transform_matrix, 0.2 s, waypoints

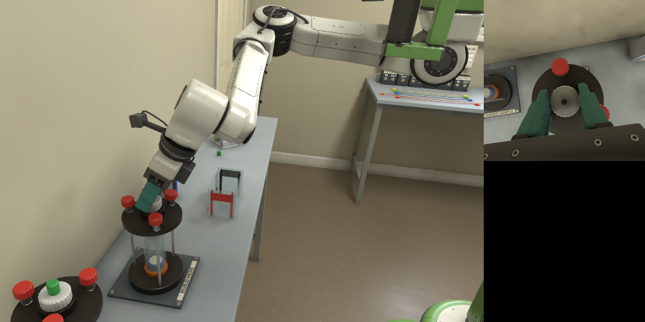R 857 386 214, 46 4 -89, 10 -100 0, 41. Base. Camera 546 929 619, 20 -86 -46, -97 -25 5
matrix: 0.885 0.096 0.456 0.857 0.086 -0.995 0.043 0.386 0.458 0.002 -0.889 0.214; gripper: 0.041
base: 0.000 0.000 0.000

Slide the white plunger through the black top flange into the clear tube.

matrix: 0.885 0.096 0.456 0.857 0.086 -0.995 0.042 0.387 0.458 0.002 -0.889 0.210; gripper: 0.035
